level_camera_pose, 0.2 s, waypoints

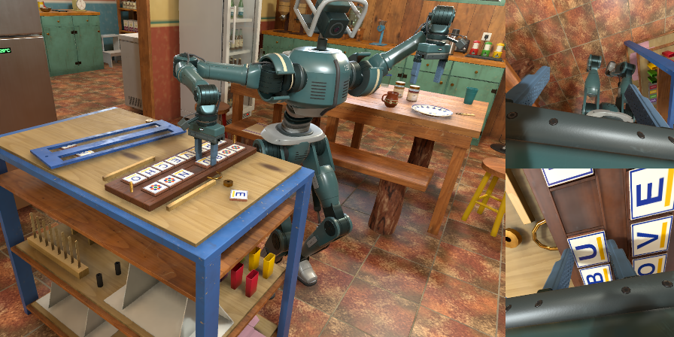R -117 502 1092, 0 100 0, -84 0 55, 49. L 627 247 1316, 0 100 0, -89 0 -45, 110. Base. Camera 557, 3 43 90, 100 -7 0
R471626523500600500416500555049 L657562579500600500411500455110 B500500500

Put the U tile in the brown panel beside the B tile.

R471626523500600500416500554040
